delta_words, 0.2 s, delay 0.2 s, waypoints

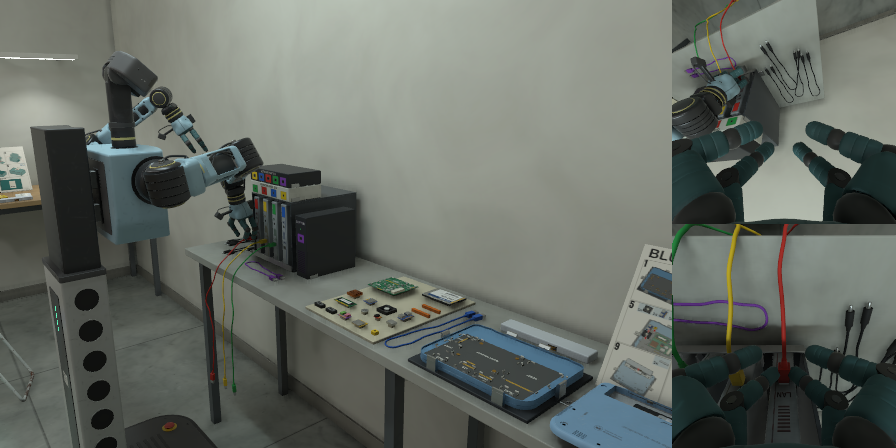R -316 480 1766, 17 98 14, -63 0 78, 37, tips 19 -27 111, 19 26 111, -19 12 130, -19 -12 130. L -489 187 1884, 50 85 17, -32 0 95, 37, tips 19 26 111, 19 -26 111, -19 -19 131, -19 18 131. Base. Camera 1324, 0 24 97, 100 1 0

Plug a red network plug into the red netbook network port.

R right 3 away 2 tipaway 0 close 1t500500500i500500500m500510500r500490500 L right 1 tipaway 0 close 1t500500500i500500500m500500500r500500500 B500500500
